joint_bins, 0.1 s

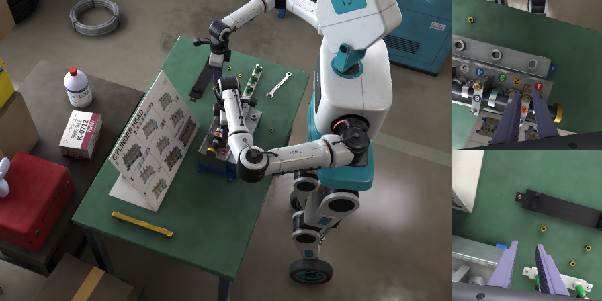R joints 80 47 -85 96 -96 89 -124, 485 -246 922, -1 0 -100, -13 -99 0, 32. L joints 93 24 -91 100 93 -89 -96, 433 61 979, 0 0 -100, -13 99 0, 21. Torso joints 402. Base. Camera 401 1168 2517, 1 -56 -83, -100 -8 4

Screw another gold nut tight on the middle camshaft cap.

128 128 128 128 128 128 128 64 128 128 128 128 128 128 173 42 128 128 128 128
